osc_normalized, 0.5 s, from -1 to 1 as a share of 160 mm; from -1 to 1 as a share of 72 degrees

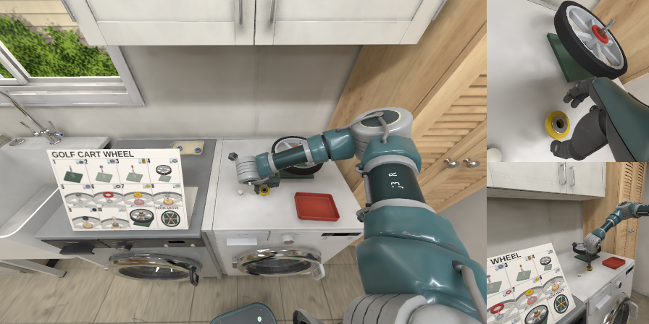R 501 -219 898, 1 -3 -100, 42 -90 3, 63, tips 15 7 124, 24 85 125, 6 86 125, -10 40 65, -21 39 59. Base. Camera 133 -26 1451, 68 -19 -71, -27 -96 0

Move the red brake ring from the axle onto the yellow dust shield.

[0.159, -0.281, 0.497, 0.000, 0.000, 0.000, -0.32, 0.000, 0.000, 0.000, 0.000, 0.000, 0.000, 0.000, 0.000, 0.000, 0.000, 0.000, 0.000, 0.000, 0.000, 0.000, 0.000, 0.000, 0.000]
